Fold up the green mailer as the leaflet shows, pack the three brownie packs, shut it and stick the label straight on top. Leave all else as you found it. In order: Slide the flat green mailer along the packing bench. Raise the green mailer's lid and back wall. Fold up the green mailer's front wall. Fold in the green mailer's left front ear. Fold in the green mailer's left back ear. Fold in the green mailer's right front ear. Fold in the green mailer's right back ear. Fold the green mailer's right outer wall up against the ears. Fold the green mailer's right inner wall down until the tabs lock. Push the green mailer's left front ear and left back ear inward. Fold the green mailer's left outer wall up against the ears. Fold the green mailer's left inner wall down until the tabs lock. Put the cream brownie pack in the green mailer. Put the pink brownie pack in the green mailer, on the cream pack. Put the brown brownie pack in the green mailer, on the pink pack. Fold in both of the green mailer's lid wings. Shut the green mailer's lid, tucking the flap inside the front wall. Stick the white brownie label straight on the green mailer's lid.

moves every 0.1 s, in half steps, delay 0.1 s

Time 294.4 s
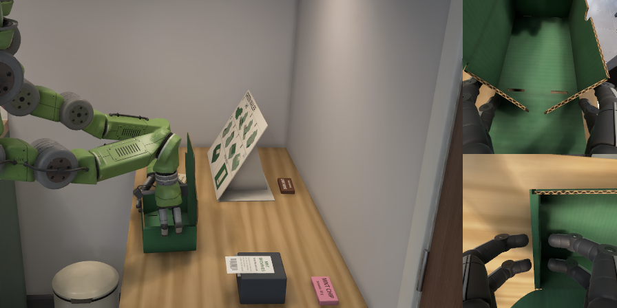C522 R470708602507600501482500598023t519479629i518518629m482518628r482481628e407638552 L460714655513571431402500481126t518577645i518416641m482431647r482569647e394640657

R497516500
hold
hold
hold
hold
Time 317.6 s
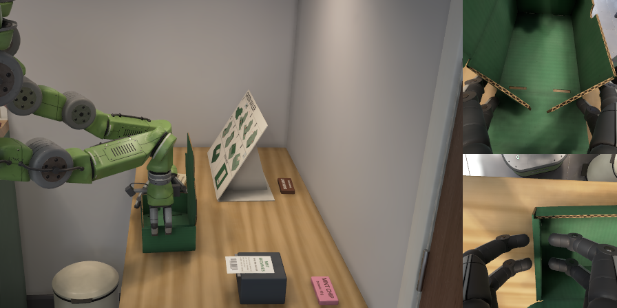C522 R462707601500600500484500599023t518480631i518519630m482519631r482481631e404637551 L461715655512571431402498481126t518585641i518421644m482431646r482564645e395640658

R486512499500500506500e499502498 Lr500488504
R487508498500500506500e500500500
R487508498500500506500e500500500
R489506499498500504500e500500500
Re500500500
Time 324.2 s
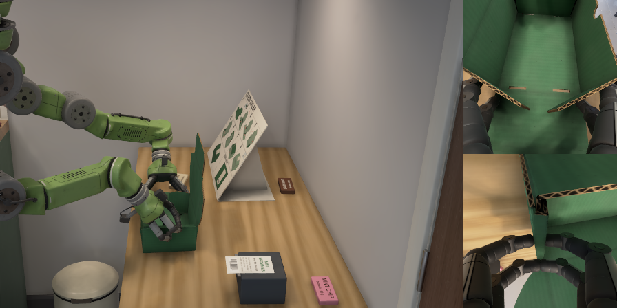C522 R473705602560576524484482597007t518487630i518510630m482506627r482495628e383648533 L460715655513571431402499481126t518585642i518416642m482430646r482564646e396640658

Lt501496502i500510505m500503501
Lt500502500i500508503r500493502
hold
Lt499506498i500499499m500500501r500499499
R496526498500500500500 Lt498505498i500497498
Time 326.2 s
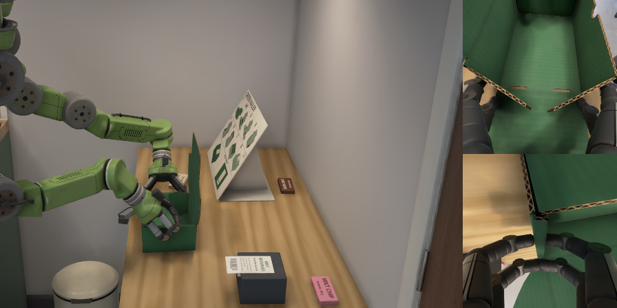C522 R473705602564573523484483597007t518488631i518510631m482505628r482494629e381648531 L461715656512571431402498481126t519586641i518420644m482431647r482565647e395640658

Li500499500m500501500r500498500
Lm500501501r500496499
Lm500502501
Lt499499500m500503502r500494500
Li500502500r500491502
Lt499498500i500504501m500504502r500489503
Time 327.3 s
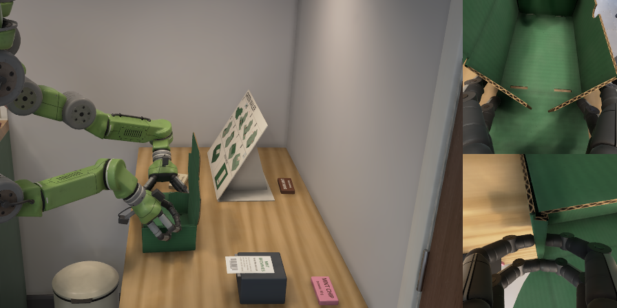C522 R473705602564573523484483597007t518488631i518510631m482505628r482494629e381648531 L461715656513571431402499480126t517586641i518421644m482432647r482566647e395640658

hold
Lt500497501i500499500m500498500r500498499
Lt499499499i500499499r500500498
Lt498501497
Lm500499501r500497499
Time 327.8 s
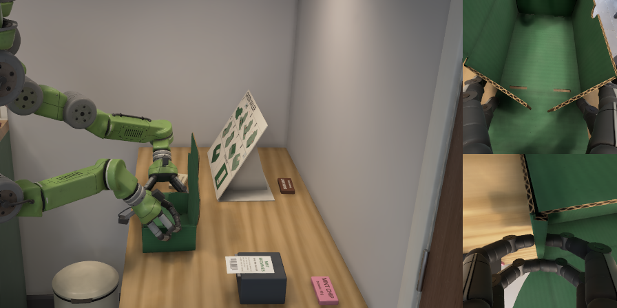C522 R473705602564573523484483597007t518488631i518510631m482505628r482494629e381648531 L461715656512571430402498481126t518585642i518419644m482431646r482565646e396640658

Lt499500500i500502501r500494501
Lt501499502i500503502r500492502
Li500505503r500491504
Li500507504m500501499r500494504
Li500509504m500498498r500494504
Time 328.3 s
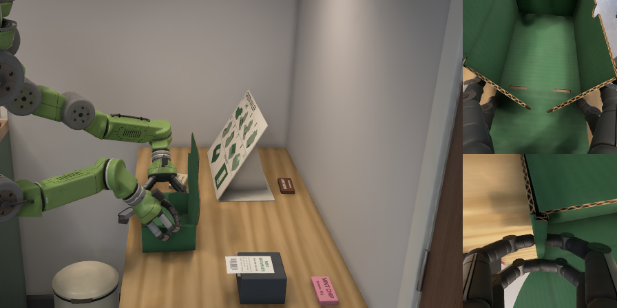C522 R473704602564573523484483597007t518488631i518510631m482505628r482494629e381648531 L461715655513571431402499480126t517585641i518420644m482430647r482565645e395640658

Li500510504m500496497r500493504
Li500509503m500497497r500490503
Li500507502r500487502
hold
Li500499500m500503503r500497500
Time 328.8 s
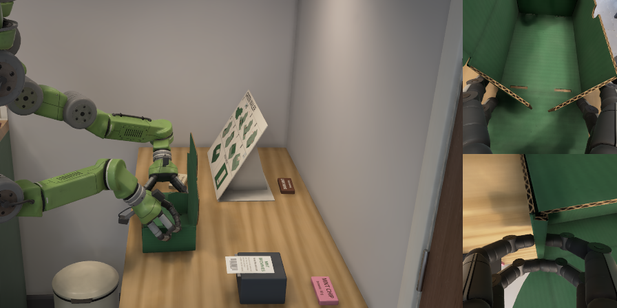C522 R473705602564573523484483597007t518488631i518510631m482505628r482494629e381648531 L461715656512571431402498480126t518585641i518422645m482429644r482565647e396640658

Lm500506504r500496499
Li500501501m500506504
Li500503502m500506504r500493500
Li500505502m500508504r500491502
Lt501499501i500506503m500510504r500489504
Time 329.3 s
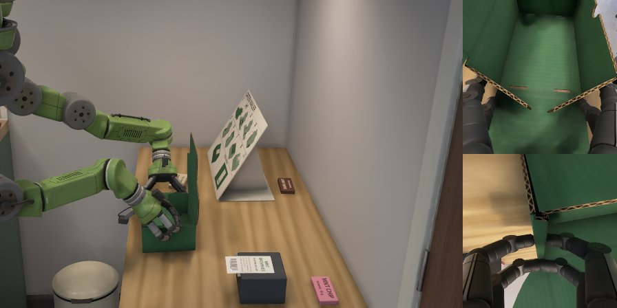C522 R473705602564573523484483597007t518488631i518510631m482505628r482494629e381648531 L461715655513571431402499480126t518585641i518420644m482429646r482565645e395640658

hold
R500504500
R500508500500500503500
R500512500500500506500 Lt499499500i500500499m500498498r500495501
R500516500 Lt499498500i500497497m500494496r500493501
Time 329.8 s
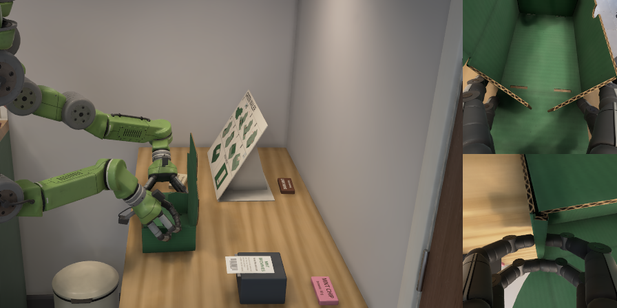C522 R473705602563574523485483597007t518488631i518510631m482505628r482494629e382648531 L461715656513571431402499480126t518586642i518421645m482430648r482565646e395640658

R497520500500498506500 Li500496497m500494496r500491502
R497524500500498506500 Li500499499m500496497r500489503
R497528500500500506500 Li500503501m500501499r500489503
R496532498498500507500 Lt501498502i500507504m500507502r500490504
hold
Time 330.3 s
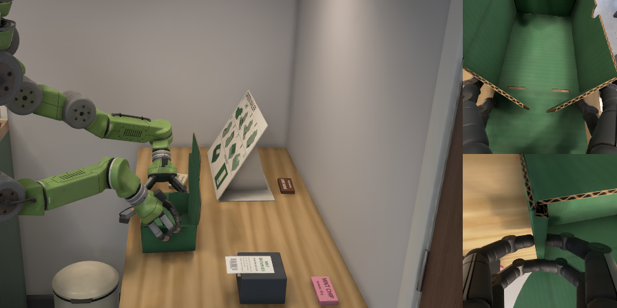C522 R473705602561576524484482597007t518487630i518510630m482505628r482494628e383648532 L460715655512571431402498481126t517584641i518417642m482425644r482563646e396640658

R497532497
Lt500501499m500503503r500500499
Lt500502499m500506504r500500498
Lt500502499r500501498
Rt500507497i500490495m500493498r500508497 Lm500507503r500499499
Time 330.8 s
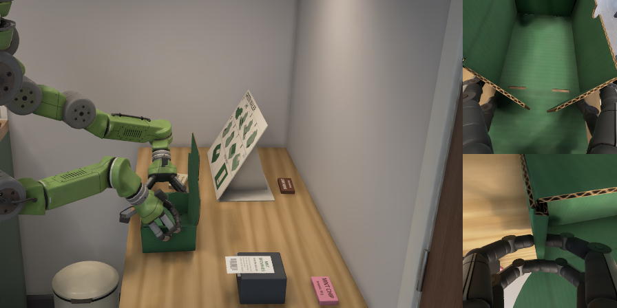C522 R473705602560576524484482597007t518487630i518510630m482505627r482494628e383648533 L460715655513571431402499481126t518586641i518419643m482431647r482564646e396640658

R496524498t500503499i500496498m500497499r500503499 Lt500499500r500497500
R496514498t500499500i500500501m500500501r500500501 Lt499497501m500505501r500495502
R496504498i500501500m500501500r500499500
R496496498t500498500i500502500m500502500r500499500
R497494500496500501500t500497500m500503500r500498500 Lt501498502m500497498r500495503
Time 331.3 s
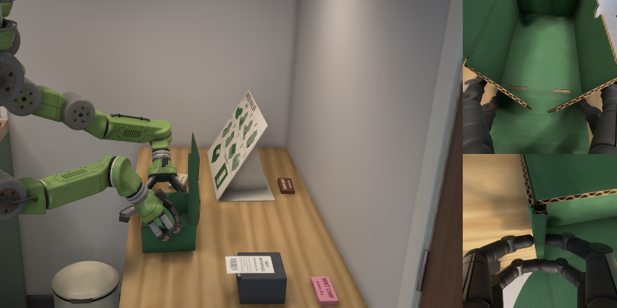C522 R473705602559577523484483597010t518486630i518512631m482506627r482492628e383648532 L461715656514571431402499480126t517586641i518420644m482433648r482566645e395640658

R500494500492500499500t500495499i500505499m500506500r500494500 Lt502498502m500495497r500493504
R500498500489500496500t500491501i500508499m500511502r500489501 Lt502494504m500494497r500494504
R500502500487500498500t501494500i500508498m500511502 Lt502492504m500494497r500492504
R500516500487500500500t501499500i500506499m500508502r500493502 Lm500496499r500490504
R504528502488500502500t500502500 Lt500497501m500500501r500488502
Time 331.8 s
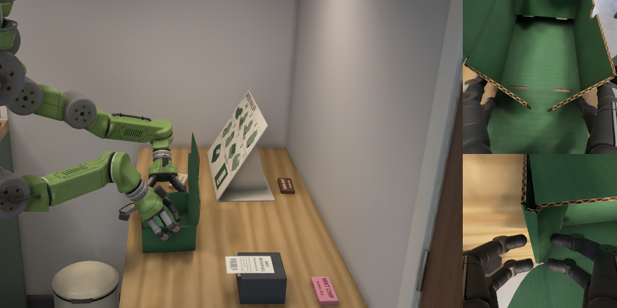C522 R473705602560578517484491598029t518477631i518522630m482517629r482482629e384647534 L461715656512571431402498481126t519583643i518420644m482427644r482564648e396640658

R504538502487500503500t500502500m500502501
R505536503487500503500i500499501
R503524500i500498501 Lt499505497m500508503r500499498
R502508499i500497501 Lt498508496m500512504r500500498
Ri500497500 Lt498507496m500516505r500499499
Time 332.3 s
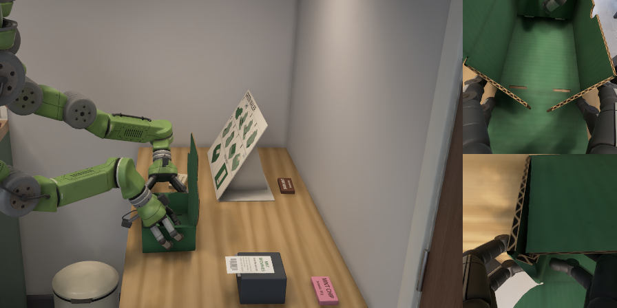C522 R474712602558581509484500599029t518479631i518524631m482520630r482480630e388649539 L461715656512571431402498480126t518585642i518421644m482428645r482565646e396640658

Ri500497500 Lt499501499m500517504r500494500
Ri500497500 Lt501497502m500516504r500490503
Rt500502500i500499499m500498500r500502500 Lt501496502r500489504
Rt500505500i500500499m500495500r500505500
hold
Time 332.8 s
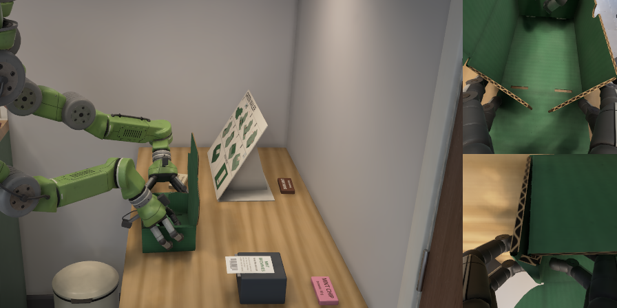C522 R474712602558581510484499599026t518480631i518522631m482519630r482481631e388649538 L461715656514571431402499480126t518586641i518422645m482434648r482566645e395640658

Rt500504500m500495500r500505500
Rt500503500m500495500r500505500
Rm500501500r500501500
Rt500503500m500501500
Rt500499499i500498499m500496498r500503498
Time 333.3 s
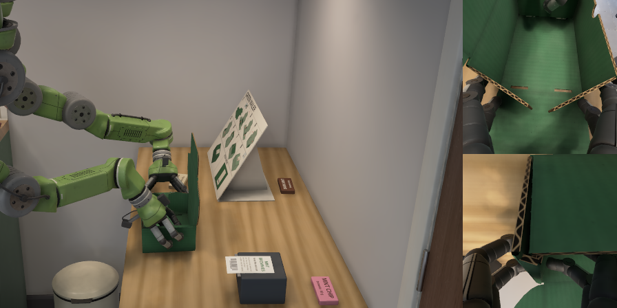C522 R474712602558581510484500599021t518486631i518523630m482516631r482485631e388649538 L461715656513571431402499480126t518585641i518422645m482434648r482566646e395640658

Rt500504496i500490496m500489494r500511494
Rt500508494i500484492m500482490r500517490
Rt500510494i500484492m500482489r500518489
R498500501t500507496i500490495m500484491r500516490
Rt500507497i500493498m500485492r500516491
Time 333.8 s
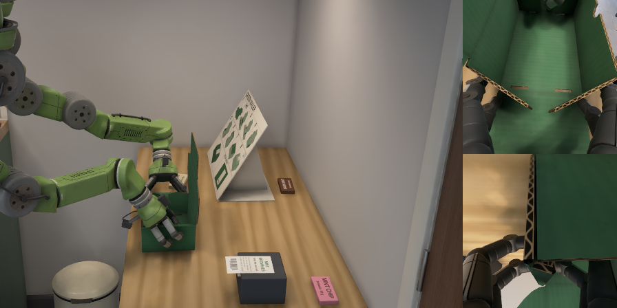C522 R474712602558581510484500599006t518490628i518511625m482511628r482490628e388649538 L461715656513571431402499481126t518586641i518422645m482434648r482566646e395640658

hold
Ri500493497
Rt500507496m500485491r500517490
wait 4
R500504503
R500508503i500492495
R498512504
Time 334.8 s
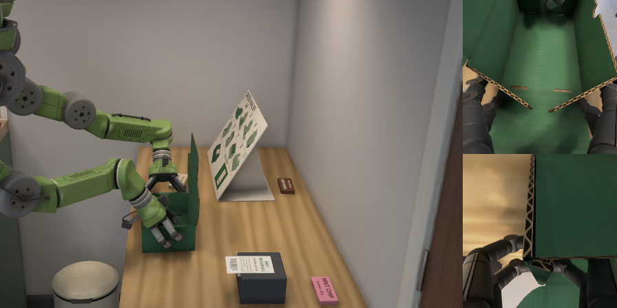C522 R474713602558581510484500599005t518490628i518511626m482510629r482490629e388649538 L461715656513571431402499480126t518586641i518422645m482434648r482566646e395640658

R500516503
R500522503
R500526503i500493497m500484491
R497530503
R497534503
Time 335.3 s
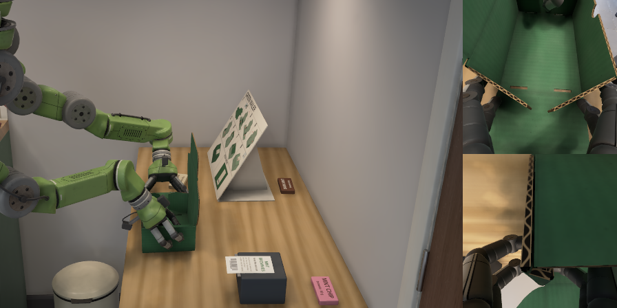C522 R474713602559580510484499599006t518489628i518511625m482510629r482489629e388649539 L461715656513571431402499481126t518585641i518421644m482433648r482565646e396640658

hold
hold
hold
R497522500t500504498i500496499m500492496r500509496 L495508494i500502501m500499500r500498501
R497512500t500500501i500499500m500499500r500501500 L495504494i500500501m500500501r500500501
R498504501t500499500i500501500m500501500r500499500 L495498494t500501499i500499500m500499500r500502500
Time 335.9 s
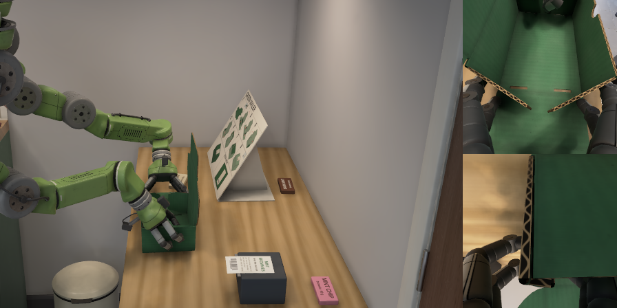C522 R474714602559580510484499599006t518489628i518511625m482510628r482489629e388649539 L461715656513571431402499481126t518585641i518420644m482433647r482565646e395640658

R498496501498500501500t500498500i500502500m500502500r500499500 L496494495t500502498i500499499m500499500r500503499
R497488500t500498499i500503500m500502500r500499500 L496492495t500503498m500499500r500504499
R496486498501500502500t500498500i500503500m500503500r500498500 L497490500t500503498i500498498m500498500r500504500
R492474496498500513500t500491501i500510503m500511501r500490501 L498482513500502500500t500504497i500494495m500489495r500512498
R486456496495500528500t500490502i500511504m500512502r500489501 L498472528502504499500t501505495i500490492m500484491r500519492
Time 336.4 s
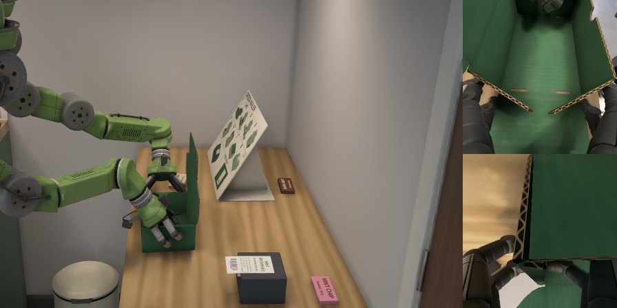C522 R474712602558581510484500599011t518486628i518513625m482513628r482486629e388649538 L460714655513571431402499481126t518588639i518418643m482430647r482569646e394640657

R476436497491500552500t500492502i500508504 L497454549508506501500t501508492i500487490m500480488r500521488
R466428497489494567500i500504503r500496501 L492446562517504504500t501511490i500484489m500479487r500521487
R463440503487468556500 L491446557521502503500t500508493m500482489r500517489
R460468505487440534500i500502500 L491456545518502503500i500494496
R461490507493422516500i500501500r500499500 L491464536517502504500
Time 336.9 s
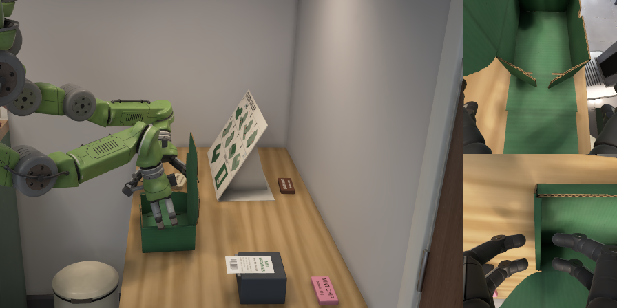C522 R467699602521598505475500597032t518475630i518524630m482524630r482476631e397639546 L459703668510578438401500484126t519601628i518399629m482402632r482598631e394634660

R464500510496414508500 L493468532515500503500
R467504510498412504500m500501500 L493474529513500502500
R468504512498414501500 L493478529513500502500
R466506513498414501500 L495478528511500501500
R466504513498412501500 L495482525508500501500
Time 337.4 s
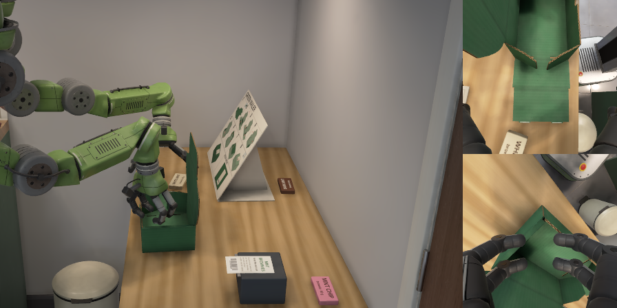C522 R457698605507599511415500553033t518475630i518525630m482525630r482475631e396639545 L457695678508585448401500484126t518601627i518398629m482397629r482602629e394630661

R466504513498412501500 L495482525507500502500
R469502510498418501500 L494484521507500502500
R478502505498448501500 L495490512
R492500499500480500500
hold
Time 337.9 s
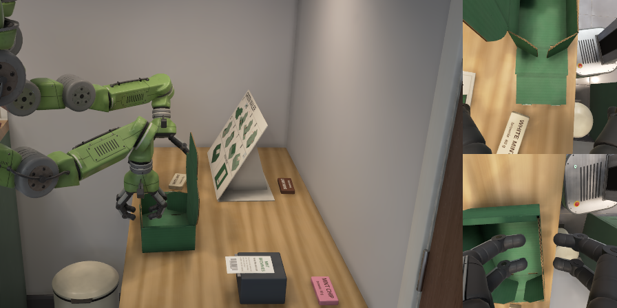C522 R449699608498599510401500485033t518475630i518525630m482525630r482475631e396641546 L456692684507588454401500484126t518601627i518398629m482397629r482602629e394628663

hold
R499500498
hold
L497498497
R497498497 L496496495
L495496494
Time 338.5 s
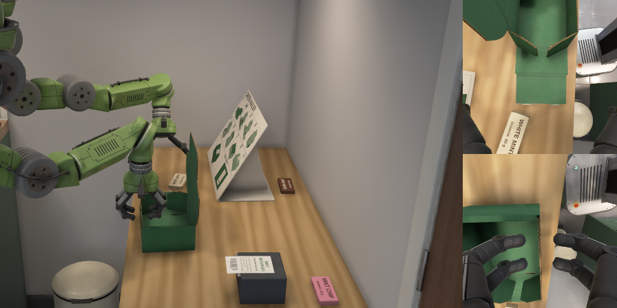C522 R449699608498599511401500484033t518475630i518525630m482525630r482475631e396641546 L456692684507588454401500484126t518601627i518398629m482397629r482602629e394628663

L496496495
hold
hold
Lm500501500
Lt500496503i500504503m500504503r500496503
Lt500488511i500513510m500513510r500488510
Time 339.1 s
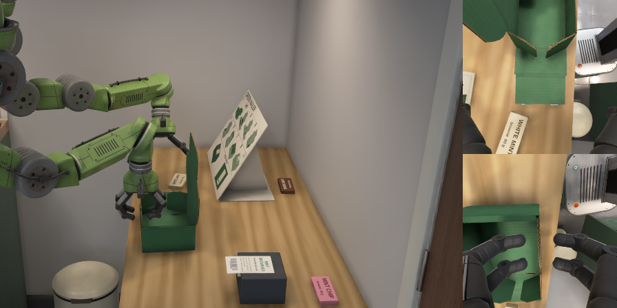C522 R449699608498599511401500484033t518475630i518525630m482525630r482475631e396641546 L456691684507588454401500484126t518601627i518398629m482398629r482602629e393628662

Lt500479516i500522515m500521514r500478515
Lt500477515i500523514m500523514r500477514
Lt500485509i500517509m500517509r500483509
hold
hold
